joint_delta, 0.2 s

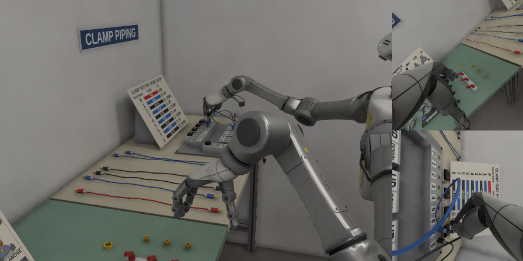R joints 53 47 -9 57 -129 58 115, 856 -450 971, 48 -48 -73, 69 72 -2, 0, tips 17 41 134, 17 63 135, 7 49 67, -11 47 60. L joints -12 70 48 135 81 -97 27, 403 529 1052, 0 0 -100, -100 0 0, 104, tips 9 10 133, 25 -112 135, 7 -113 135, -11 -113 131. Torso joints 649. Base. Camera 120 1146 1469, 43 -85 -32, -89 -45 -1

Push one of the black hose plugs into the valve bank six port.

R488491498496498476493500t503532485i507468483m500499501r500499501 L500500500500501500500500 B500500500
